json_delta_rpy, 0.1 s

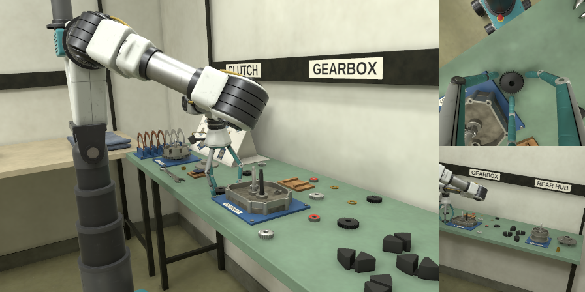R 375 -122 13, 1 0 -100, 85 52 0, 70, tips 0 -41 200, 36 21 200, -36 21 199. Base. Camera -118 -1145 416, 43 88 -22, 89 -45 -6

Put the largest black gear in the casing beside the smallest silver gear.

{"arm": {"grip": 0.37, "thumb": {"thumb_x": 0.0, "thumb_y": 2.6, "thumb_z": 0.0}, "index": {"index_x": -2.6, "index_y": -1.6, "index_z": 0.0}, "middle": {"middle_x": 2.1, "middle_y": -1.6, "middle_z": 0.0}}}
